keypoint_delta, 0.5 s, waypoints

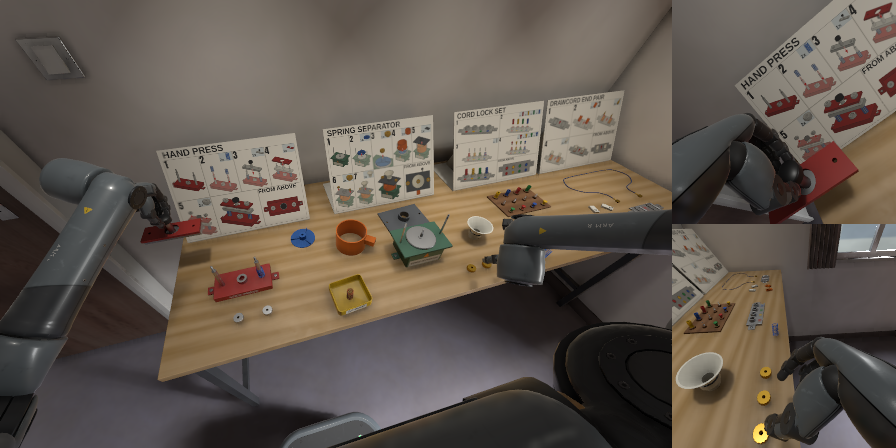R 447 564 385, -7 81 58, 99 14 -7, 28, tips 17 16 123, 26 77 125, 6 44 75, -13 40 67. L -454 455 449, 1 100 1, 27 1 -96, 22, tips 17 -25 123, 25 -66 125, 6 -61 125, -14 -43 56. Base. Head -14 47. Camera 656, 0 73 68, 100 0 0

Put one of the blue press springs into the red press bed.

R672499535569498515550497481t500500500i500500500m500500500r500500500 L500499500497499514505499485t502481495i499513496m500507497r500500500 B500500500 E501500
